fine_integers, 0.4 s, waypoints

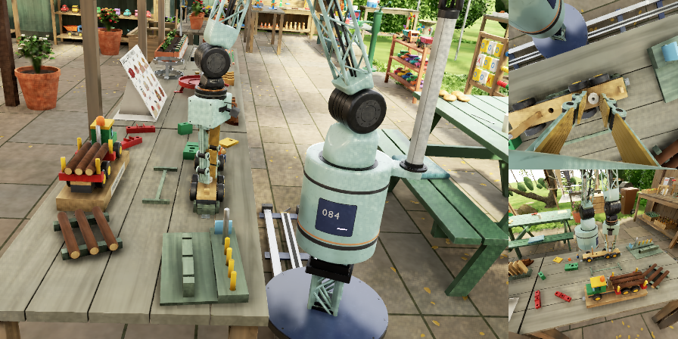R 322 -378 88, 0 0 -100, 100 -7 0, 34. Base. Camera 1509 122 667, -88 -26 -40, -32 95 7
32170,-37820,8808,-22996,-21351,20,3378,0,0,0

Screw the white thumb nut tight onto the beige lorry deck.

32164,-37807,8500,-19136,-24877,29,3382,6,6,-3
